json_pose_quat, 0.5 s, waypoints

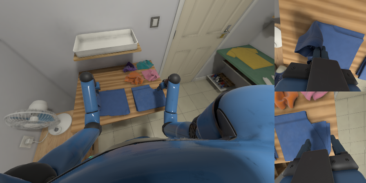R 494 -351 893, 34 0 -94, 0 -100 0, 70. L 592 207 909, 18 8 -98, -1 -100 -8, 8. Base. Camera 98 -17 1559, 53 -14 -84, -26 -97 0
{"right": {"position": [0.494, -0.351, 0.893], "rotation": [0.000, 0.985, -0.001, 0.173], "gripper": 0.070}, "left": {"position": [0.592, 0.207, 0.909], "rotation": [0.041, -0.995, 0.007, -0.093], "gripper": 0.008}, "base": [0.000, 0.000, 0.000]}

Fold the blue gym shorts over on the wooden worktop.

{"right": {"position": [0.494, -0.352, 0.893], "rotation": [0.000, 0.985, 0.000, 0.172]}, "left": {"rotation": [0.042, -0.995, 0.007, -0.093], "gripper": 0.005}, "base": [0.003, -0.127, -0.003]}
